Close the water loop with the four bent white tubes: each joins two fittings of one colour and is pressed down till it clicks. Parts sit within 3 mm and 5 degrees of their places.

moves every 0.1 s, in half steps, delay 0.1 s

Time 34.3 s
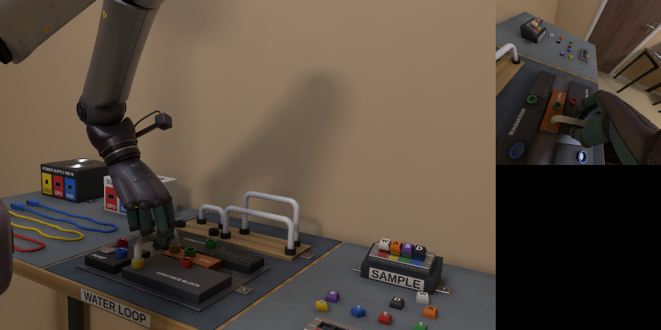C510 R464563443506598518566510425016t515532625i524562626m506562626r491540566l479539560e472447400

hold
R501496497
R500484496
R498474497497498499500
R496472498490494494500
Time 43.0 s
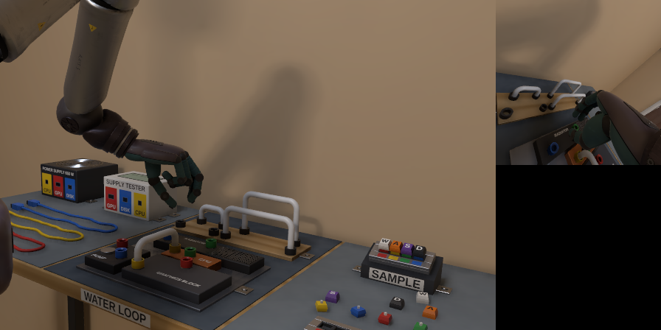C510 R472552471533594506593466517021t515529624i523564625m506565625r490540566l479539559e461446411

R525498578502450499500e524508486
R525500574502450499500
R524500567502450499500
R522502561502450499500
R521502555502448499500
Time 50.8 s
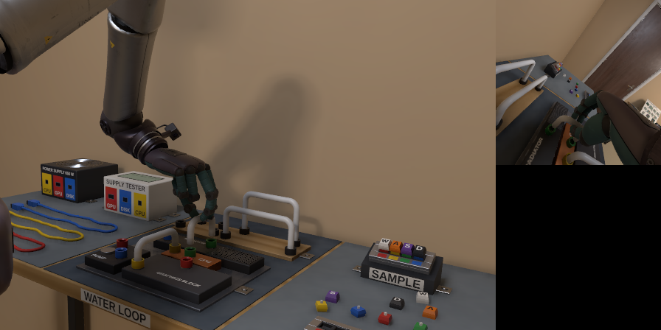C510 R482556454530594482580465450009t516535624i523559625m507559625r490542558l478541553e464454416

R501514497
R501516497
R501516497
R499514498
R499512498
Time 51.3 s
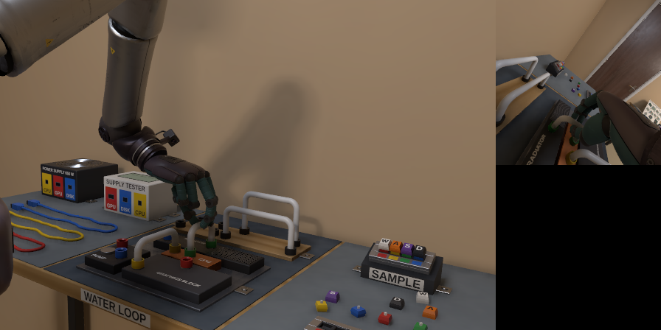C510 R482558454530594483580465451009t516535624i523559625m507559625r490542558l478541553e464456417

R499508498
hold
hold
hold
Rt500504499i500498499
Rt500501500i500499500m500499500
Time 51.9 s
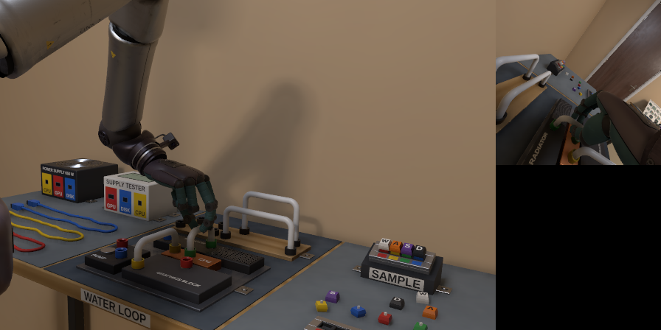C510 R482560454530594483580465451009t516535624i523559625m507559625r490542558l478541553e464457418

Rt500499500i500501500m500501500
Rt500497500i500503500m500503500
Ri500503500m500503500
hold
Rt500499500r500499504l500500502
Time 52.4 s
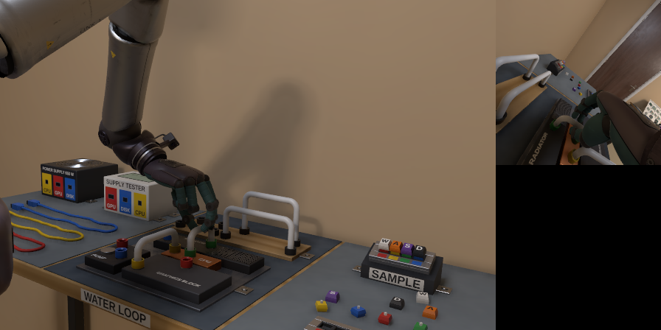C510 R482560454530594483580465451014t515532624i524561625m507561625r490542558l478541553e464457418

R496488500500504500500m500501500l501497503
R493478504498506501500t500505500i500495500m500495500r500499507l501498506
R493478504
Rt500505500i500495500m499495500
Rt500504500i500495500m499495500
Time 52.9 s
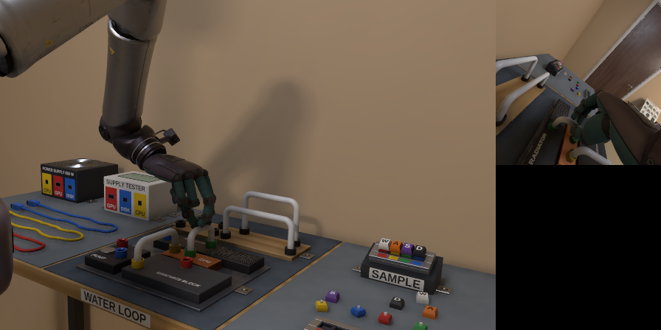C510 R481558455529594481579465450007t515536624i524558625m507558625r490540565l479539559e464457418

Rt500504500i500495500m500495500
Rt500504500i500494500m500495500
Rt500505500
Rt500503499i499499499m500499499
Rt500505497i499498498m500498498r500500498l500500498
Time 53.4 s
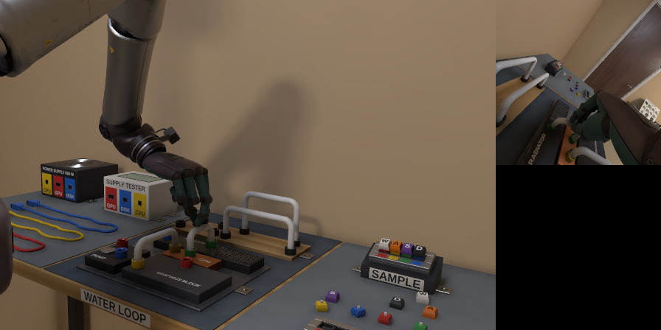C510 R481557455529594481579465449000t515541625i524551626m506552626r490541566l479539559e464456418

R501502497r500500497
R501504497l501500497
R501506497r500500497
R499512498l500501498
R499518498r500501498
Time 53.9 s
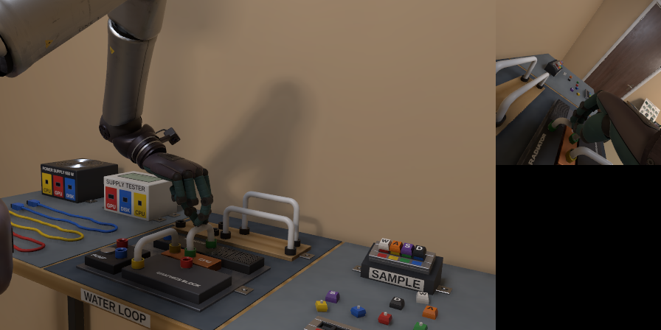C510 R481558455529594481579465449000t515542623i524551625m506551624r490540562l479539556e464456418

R499524498r500501498l500501499
R501528497
R501532497
R499532498
hold
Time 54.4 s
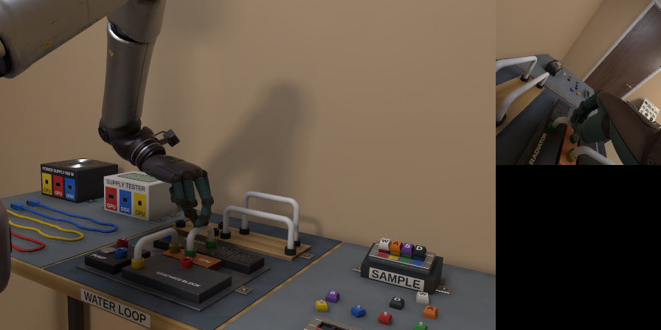C510 R481558455530593481578464449000t515544622i524552625m506554623r490541560l478541555e464458419

hold
hold
R499512498t501500500i499498499m500496501
R499496498t500495502i500502500m500501502r500500502l500500501e507496491
R500492500t500490502i500507500m500505502r500500504l500499504
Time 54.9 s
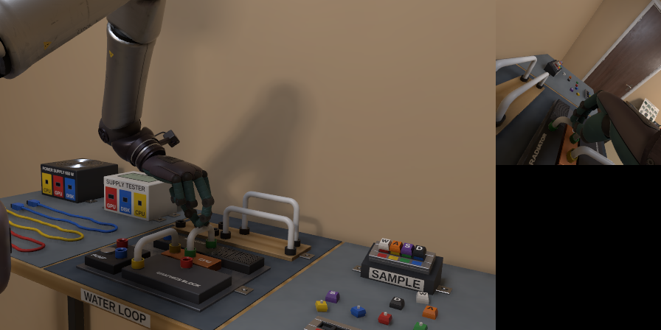C510 R481558455531593481578464449000t515544622i524553625m506555623r490541560l478541555e464458419

Rt500489501i500508500m500507501
R502498496t500492501m500507501r500500502l501499503
R503504493m500503500r500500502
R505512492
R505518492r500499501
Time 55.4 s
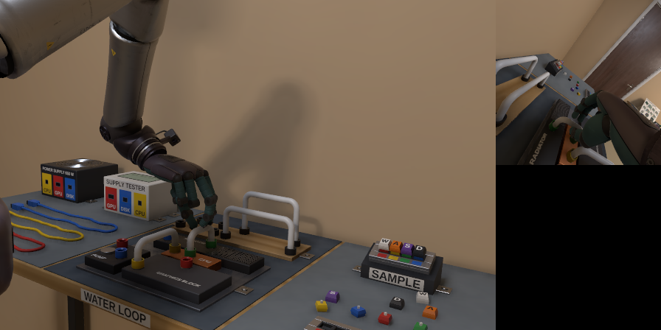C510 R481558455529594481579465449015t515532624i524561625m506562625r490541564l479539559e465457418

R503514493r500499501
hold
hold
R501500497t500506499i500496500m500496500
hold
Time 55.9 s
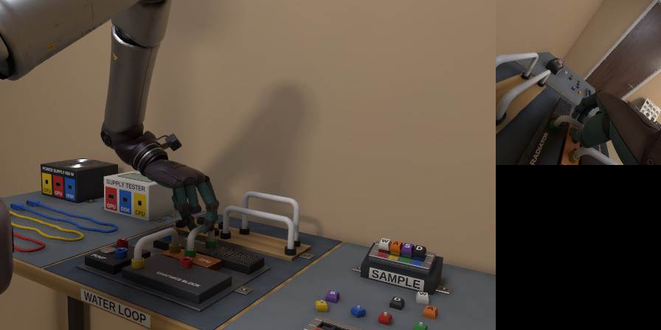C510 R482561454529594481579465449015t515531625i524561625m506562625r490540566l479539559e465459418

Rt500505500i500496500m500495500
Rt500501500i499500500m500499500
Rt500505498i499498499m500499499r500500499l500500499
Rr500500497l500500498
Rt501506498i500497499m500497499l500500497
Rt501505499r500500497
Rr500500497l500501498
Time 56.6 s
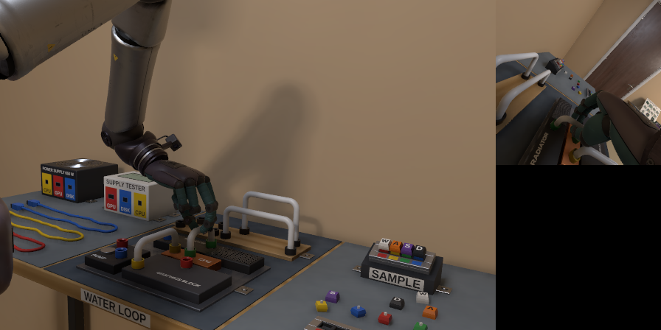C510 R482561454529594481579465449009t515535624i523559625m507559625r490540563l479539557e465459418

R501494497r500501498
R501490497
hold
hold
R499494498
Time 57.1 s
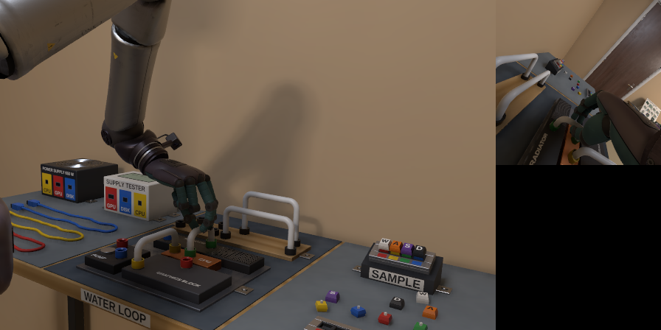C510 R482560454529594481579465449009t515534624i524558625m507558625r490541561l478540555e465458418

Rt500507498r500501499l501500499
Ri500499500
hold
Rt500504499
Rt500501500m500499500
R501500497t500499500i500501500m500501500
R501502497t500497500i500503500m500504500
R501500497t500495500i500506500m500506500
R497488499t500495500m500506500r500500502l500500502
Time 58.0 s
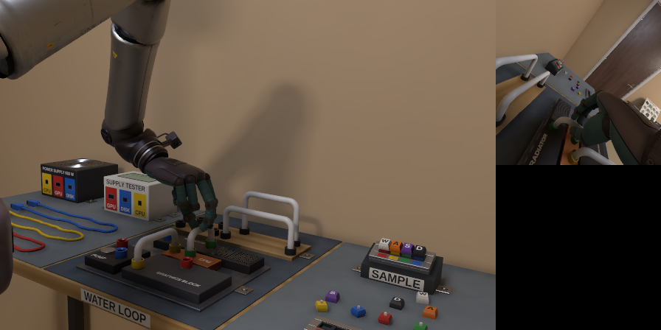C510 R482560454529594481579465449011t515533625i524559625m507559625r490542560l479540554e465458418

R494474501r500500503l500500503
R495468503500492500500t500499500i500502500
R500468504500482500500r500500502
R508468505500470500500r500500502l500500502
R512464505500462500500
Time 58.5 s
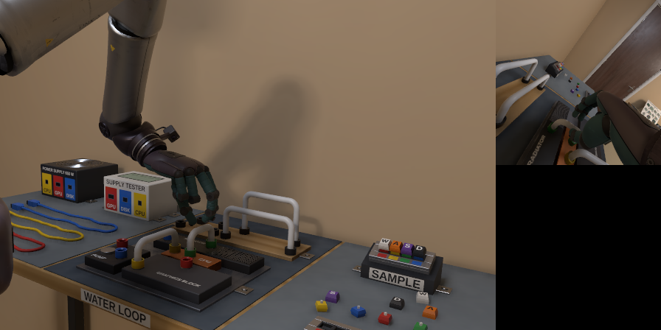C510 R481556455530594482580465451021t515529625i524564625m507565625r490542563l479540557e464455417

R515462505500456500500r500499501
R518462508500452500500r500499501l500499501
R522466510500450500500
R526470512501450502500r500499501
R528478516501450502500
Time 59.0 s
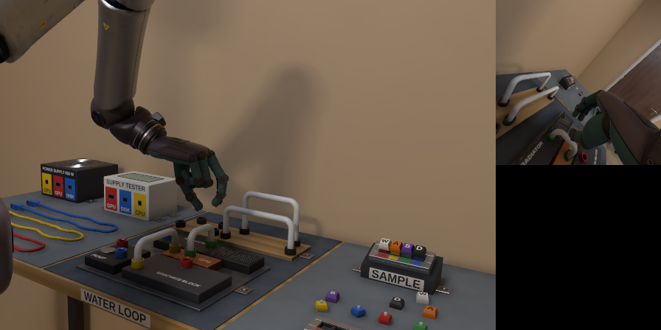C510 R485549457533594491591465478021t515529625i524565625m507565625r490541565l478539559e463446409

R530482515500450500500
R531488517500450500500
R534490517500450500500
R536494518501450502500e517484450
R537496520501450502500
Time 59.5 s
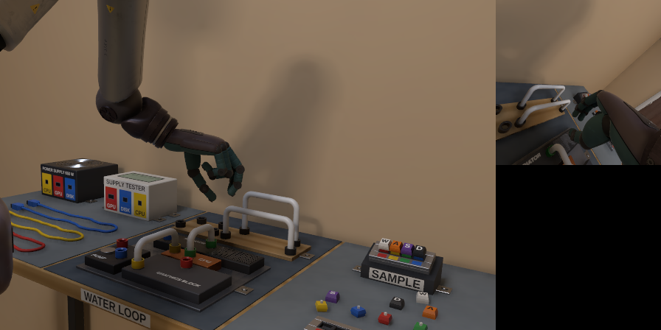C510 R491546462534594503594466510021t515529625i524565625m507565625r490540566l478539560e464440399

R536498518501448502500
R534500517502448499500
R533500516502450499500
R533500516500450500500
R531502514501450502500
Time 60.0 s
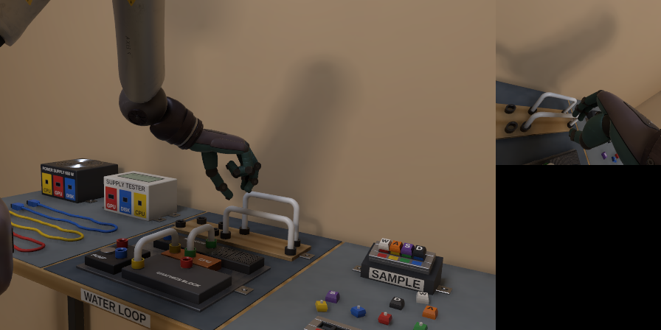C510 R497546466531594513586466539021t515529625i524565625m507565625r490540566l478539560e467437390

R528502511501450502500
R524504509501450502500
R520504507500450500500
R516504504500454500500
R513504502500460500500
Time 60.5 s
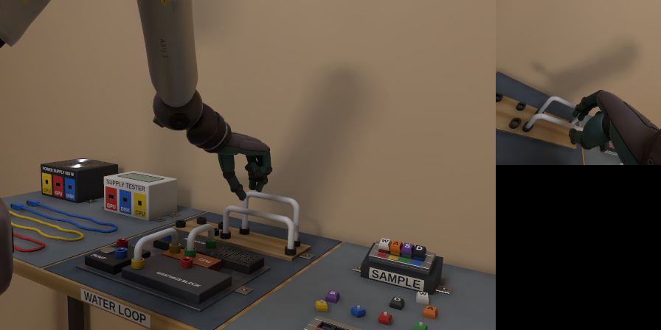C510 R503547470523594523566467568021t515529625i524565625m507565625r490540566l478539560e473438381

R512510505501470502500
R511516507
R509516507
hold
hold
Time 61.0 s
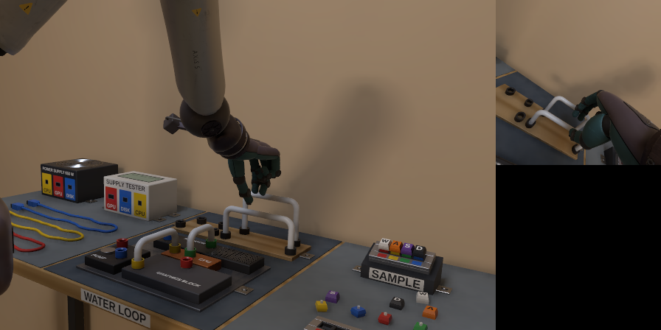C510 R505549471518595527552468579021t515529625i524565625m507565625r490540566l478539560e480444375

hold
hold
R501510502
R503520505e523526503
R505534509e530538508
R509542511t500501500e534546510
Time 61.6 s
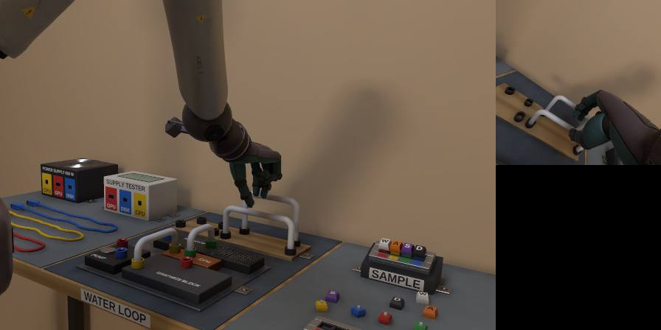C510 R506551472517595528552467579021t515529625i524565625m507565625r490540566l478539560e481445375

R509542511t501506499i500499500m499498500r500500499l501500499e529542513
R505534509t500502500i500498500m500497500r499500500l501500500e522536513
R502522503t500504499i500499500m500498500e514522508
R501510502t500499500i500498500r500500501e508512505
Ri500499500e504504502
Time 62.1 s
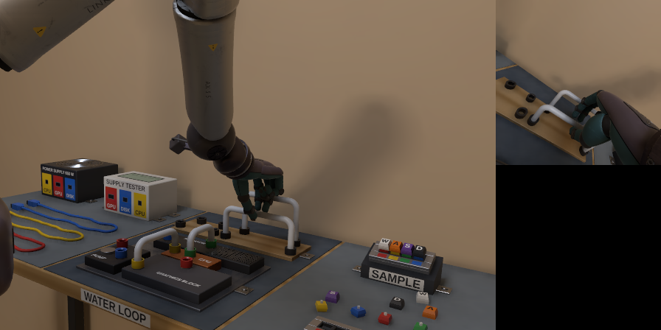C510 R507558474517595527552468579016t515532624i524563625m506563625r490540566l479539559e487453377

Rt500503500i500496500m500495500
Ri500496500
Rt500504500i500496500m500495500
Rt500498500i500496500m499500500
Rt500501500i500499500m500499500
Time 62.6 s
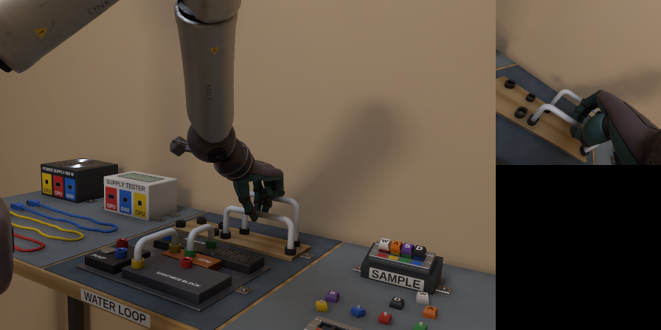C510 R508559474517595528552467579010t515534624i524559625m507559626r490540566l479539560e487453377

Rt500506498i499499499m500497498r500501498l500500499
Rt501508498i499499499m500496498r500500497l500500497
Ri500498499r500500497
Rr500500497l501500497
Rr500500497
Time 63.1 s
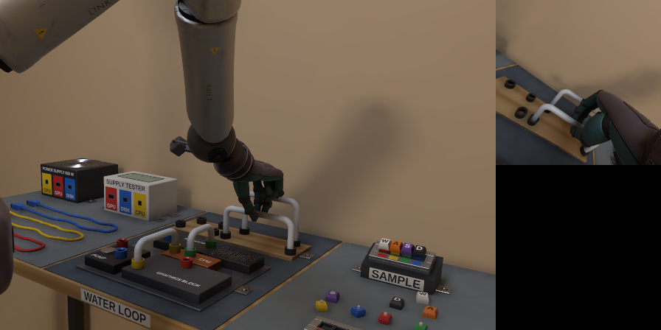C510 R507559474517595528552467579009t515535624i523559625m506558625r490540564l479539558e487453377

Rr500500497l500500498
hold
Rr500501498l500501498
R499496498
R499484498
R498472497r499501499l500501499
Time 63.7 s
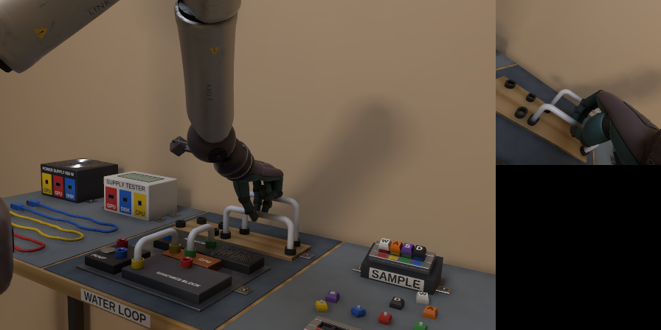C510 R507559474517595528552467579009t515535624i524558625m506558625r491541559l479540553e487453377

R488458491
R476448484
R454442469
R431442455
R410452442
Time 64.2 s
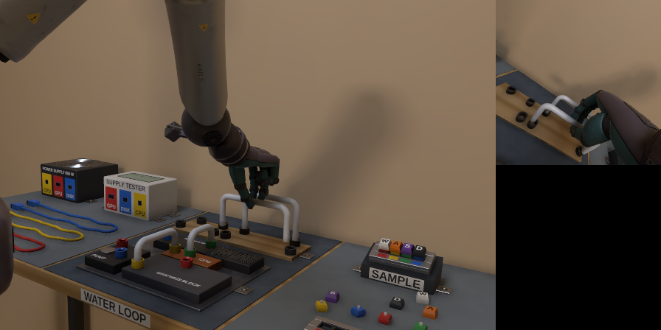C510 R504551473517594528552467579009t515535624i524559625m506558625r490541558l478541553e482446375

R395466432
R386482426e454454469
R382492423
R380498423
R382502423
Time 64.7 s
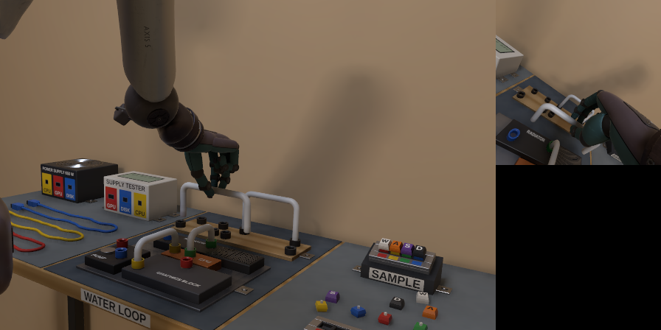C510 R484544460518594528552467579009t515535624i524559625m506558625r490541558l478541553e471435369

R394506430
R407512441e492496510
R435520457
R460526472
R480520486
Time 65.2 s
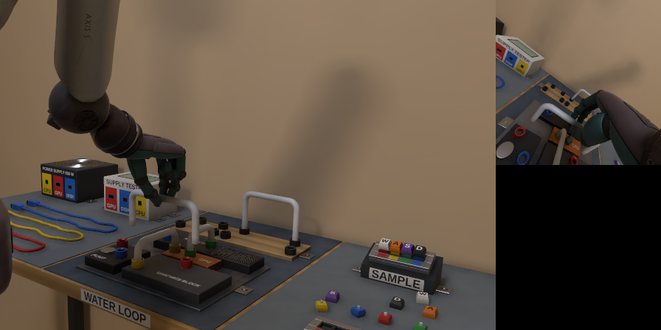C510 R464546447518594528552467579009t515535624i524559625m506558625r490541558l478541553e467432370

hold
hold
hold
hold
R501504497498496501500
R501508497497494502500
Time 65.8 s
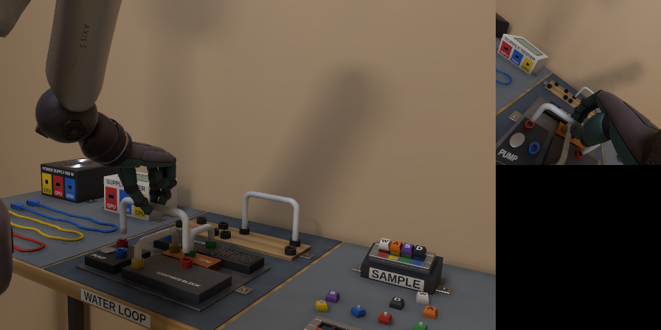C510 R462549446517595528552467579009t515535624i524559625m506558625r490541558l478541553e470434372

R501512497497494502500
R501512497
R499514498
R499516498
R499516498
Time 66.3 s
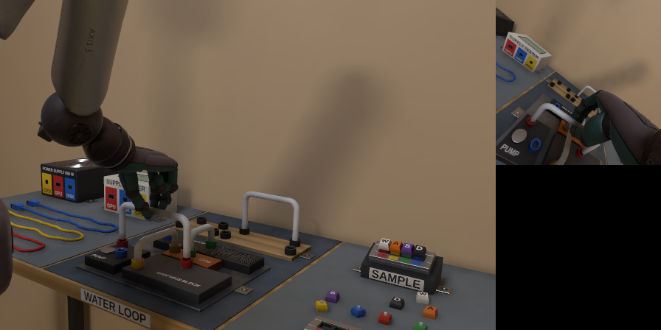C510 R462551445516595526550469581009t515535624i524559625m506558625r490541558l478541553e472436372

R499514498
R499512498
hold
R499504498
hold
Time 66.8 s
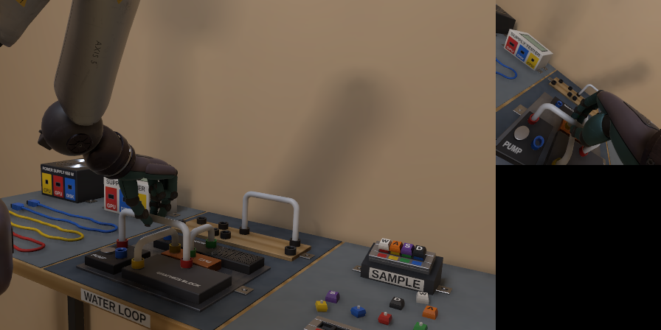C510 R462554445515595526549469581009t515535624i524559625m506558625r490541558l478541553e475439374

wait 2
Rt500506498i499497499m500497499r500501500
hold
Rt500504499i499498500m500498500
Rt500501500i500499500m500499500r500499500
Rt500499500i501501500m500501500
Rt500497500i501503500m500503500
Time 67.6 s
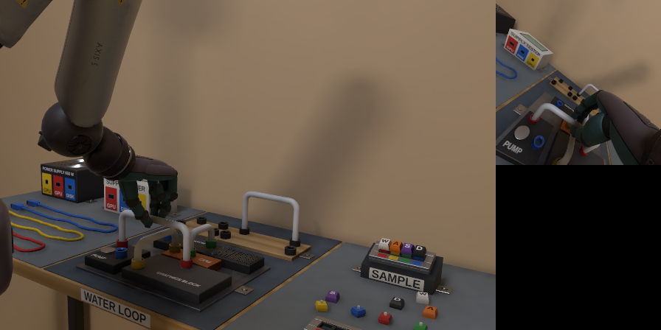C510 R462554445516595526549469581010t515534624i524559625m506558626r490541558l478541553e476439374

hold
Rt500499500m500503500
R499496498t500499500i499501500r500500503l500500502
R496486493502502499500r500500504l500499503
R492476491505506497500t500504500i499495500m500494500r500499507l501498507
R492478491i500495500m500494500
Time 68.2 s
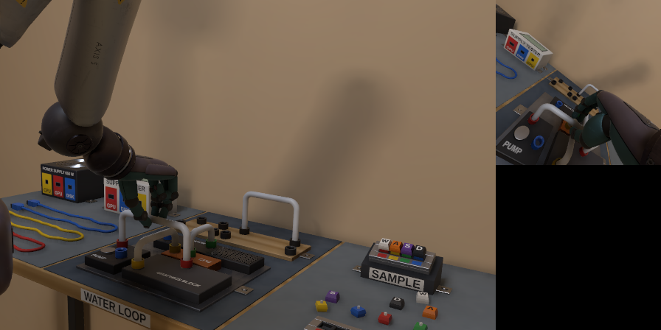C510 R462554445516595526550469581016t515532624i524562625m507563626r490541561l478541554e475439374

Ri500495500m500494500
Rt500504501i500494500m500494500
Rm500494500
Rt500505500i500495500
Ri500498499m500498499
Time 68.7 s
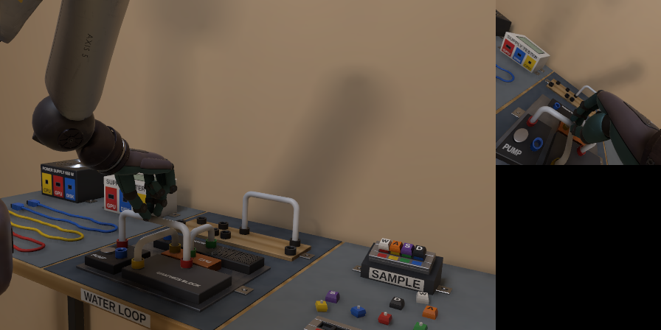C510 R461551444517594528551467579003t515537625i524555626m507554626r490540566l479539560e473437373

Rt500505498i499497499m499497498r500500499l500500499
Rt500506497i499498498m499496497r500500497l500500497
R499502498t500508498i499496499m499495498
R499504498t500504499i500498499m500498499r500500497l501500497
R499506498i500498500m500498500r500501498l500501498
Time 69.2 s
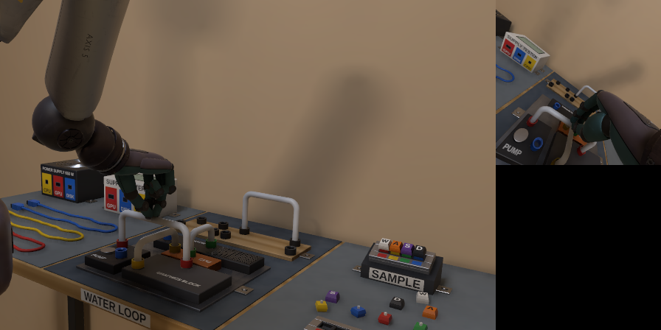C510 R461551445518594528551467579000t515542624i523551625m506550624r490540563l479539557e473437373

R499512498r500501498
R499518498l500501499
R499524498
R498528497
R498532497
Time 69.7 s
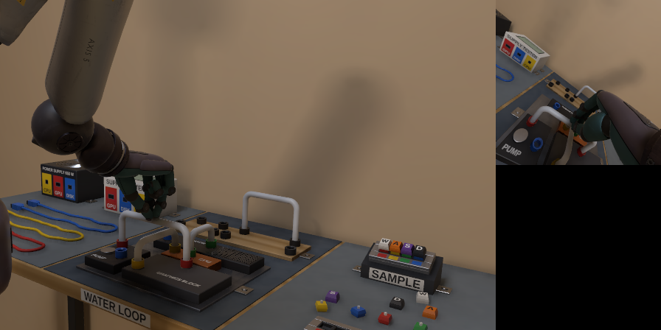C510 R461552445519594529551466579000t515541624i524551625m506550623r490541561l479540555e475438375

Rt501507498i499496499m500497501
R500532496t501506498r500501499
Rl500500499
Ri499497498
hold
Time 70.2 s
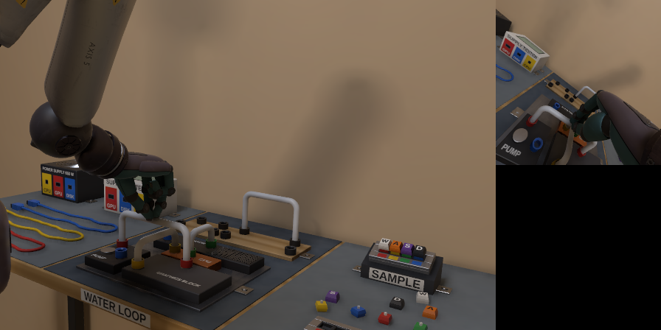C510 R462552445520593530550464579000t515542624i524550626m506550623r490541560l479540555e476440376

hold
R500512496e507508496
R499498494t500502499i500499500m500501502r500499501l501500501e491488485
R498494497t500495500i500505500m500507502r500500502l500500503e488486484
Rt500490501i500510500m500511502r500500502l500500503e494492490
